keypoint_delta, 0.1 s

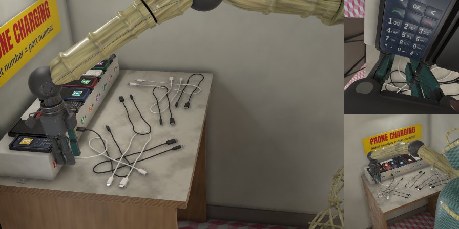R -328 747 1022, 10 100 -1, 18 -1 98, 30. Base. Camera 802, -2 52 85, 100 4 0

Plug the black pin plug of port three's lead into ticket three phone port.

R501498500 B500500500
